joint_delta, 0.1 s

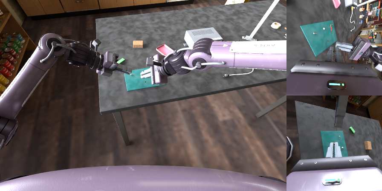R joints 99 39 -118 103 -22 -1 -131, 553 -1 78, 34 61 -71, 87 8 49, 4. L joints 43 39 -35 89 -71 6 -69, 554 68 104, 16 -81 -57, -20 -59 78, 6. Torso joints 665. Camera 127 1 563, 55 0 -84, 0 -100 0

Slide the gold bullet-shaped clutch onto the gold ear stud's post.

R470509508502563488471496 L500500500500500500500498
